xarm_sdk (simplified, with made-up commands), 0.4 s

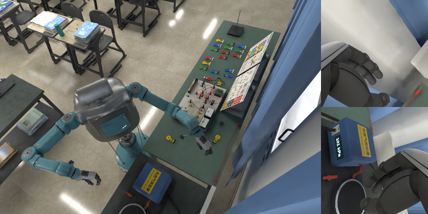R 468 -254 352, 32 -11 -94, 34 94 0, 18, tips 15 30 124, 24 63 126, 6 63 126. L 634 425 403, 5 2 -100, -95 -30 -6, 26, tips 15 -27 124, 24 -67 125, 6 -67 125. Base. Camera 968 119 1607, -52 15 -84, 45 88 -12
right.set_servo_cartesian([467.9, -253.7, 351.7, 179.9, 19.8, 160.1])
right.set_gripper_position(159)
right.move_thumb(14.9, 30.2, 124.5)
right.move_index(23.5, 63.3, 125.5)
right.move_middle(6.0, 63.0, 125.6)
left.set_servo_cartesian([634.3, 424.6, 403.0, -176.8, 0.0, -72.8])
left.set_gripper_position(226)
left.move_thumb(14.8, -26.8, 124.0)
left.move_index(23.8, -67.4, 124.8)
left.move_middle(6.4, -67.4, 125.1)
base.move(0.0, 0.0, 0.0)

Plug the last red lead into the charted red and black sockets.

right.set_servo_cartesian([466.9, -252.2, 352.6, 180.0, 19.9, 160.1])
right.set_gripper_position(162)
right.move_thumb(14.3, 30.4, 124.8)
right.move_index(23.5, 63.3, 125.6)
right.move_middle(5.9, 63.0, 125.6)
left.set_servo_cartesian([633.4, 426.0, 403.1, -176.7, -0.2, -72.8])
left.set_gripper_position(228)
left.move_thumb(15.0, -26.6, 124.1)
left.move_index(23.7, -67.4, 124.8)
left.move_middle(6.4, -67.5, 125.1)
base.move(21.0, -53.5, -3.1)
